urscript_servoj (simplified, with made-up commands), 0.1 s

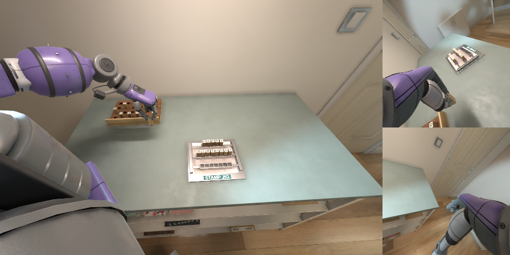R joints 18 121 17 131 86 -52 60, 440 -261 317, 0 0 -100, 100 0 0, 96, tips 15 -12 123, 21 106 124, 4 106 125, -13 107 122. L joints 119 110 -110 101 120 -52 -66, 324 484 115, 0 1 -100, -75 66 0, 2, tips 15 -35 124, 16 -59 125, 7 -45 62, -11 -43 56. Torso joints 426. Base. Head 46 47. Camera 143 57 527, 47 49 -74, 72 -69 0
right: servoj([0.3160, 2.1050, 0.3020, 2.2935, 1.4938, -0.9137, 1.0406])
right: rq_move(0)
right: set_thumb([0.015, -0.012, 0.123])
right: set_index([0.021, 0.106, 0.124])
right: set_middle([0.004, 0.106, 0.125])
right: set_ring([-0.013, 0.107, 0.122])
left: servoj([2.0721, 1.9176, -1.9116, 1.7663, 2.1002, -0.9100, -1.1484])
left: rq_move(249)
left: set_thumb([0.015, -0.035, 0.124])
left: set_index([0.016, -0.059, 0.125])
left: set_middle([0.007, -0.045, 0.062])
left: set_ring([-0.011, -0.043, 0.056])
set_torso([0.426])
set_base([0.000, 0.000, 0.0000])
set_head([0.8040, 0.8280])

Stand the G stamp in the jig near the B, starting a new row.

left: servoj([2.0657, 1.8076, -1.9173, 1.8274, 2.1356, -1.0151, -1.3232])
left: rq_move(255)
left: set_thumb([0.015, -0.043, 0.122])
left: set_index([0.017, -0.052, 0.123])
left: set_ring([-0.010, -0.042, 0.056])
set_base([0.000, 0.000, -0.0003])
set_head([0.8024, 0.8279])
